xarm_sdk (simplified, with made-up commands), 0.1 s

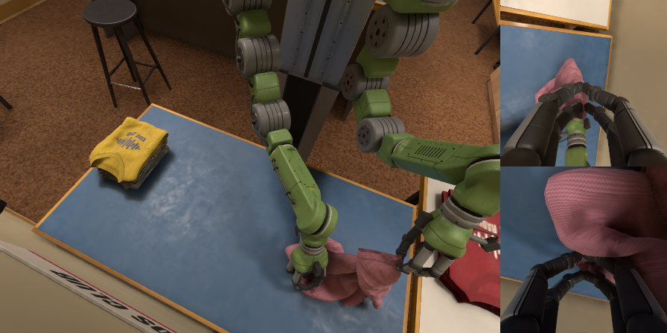R 590 239 849, 35 23 -91, -59 81 -2, 0, tips 18 -8 145, 18 7 144, -18 5 144, -18 -5 144. L 517 398 1067, 45 0 -90, 90 0 45, 0, tips 18 3 147, 18 -6 149, -18 -7 148, -18 8 148. Base. Camera 763 94 1615, -51 -17 -85, -40 91 6
right.set_servo_cartesian([589.8, 239.0, 849.3, -178.7, 24.5, -143.6])
right.set_gripper_position(0)
right.move_thumb(18.3, -8.0, 144.6)
right.move_index(18.4, 6.5, 144.0)
right.move_middle(-18.4, 5.0, 143.6)
right.move_ring(-18.4, -4.6, 143.8)
left.set_servo_cartesian([517.5, 398.2, 1067.5, 153.5, -0.1, 89.8])
left.set_gripper_position(0)
left.move_thumb(18.0, 3.2, 147.0)
left.move_index(18.4, -5.7, 148.6)
left.move_middle(-18.4, -6.8, 147.8)
left.move_ring(-18.4, 7.8, 147.8)
base.move(0.0, 0.0, 0.0)

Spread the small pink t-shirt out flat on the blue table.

right.set_servo_cartesian([594.4, 222.0, 865.3, -177.0, 23.4, -141.4])
right.move_thumb(18.3, 1.0, 141.1)
right.move_index(18.4, -8.0, 138.1)
right.move_middle(-18.4, -8.0, 138.1)
right.move_ring(-18.4, 8.3, 137.8)
left.set_servo_cartesian([517.4, 395.1, 1070.8, 153.1, 0.1, 89.8])
left.move_thumb(18.1, -24.4, 128.8)
left.move_index(18.4, 36.3, 117.7)
left.move_middle(-18.4, 33.4, 118.5)
left.move_ring(-18.4, -32.0, 119.1)
base.move(-0.1, 0.0, 0.0)
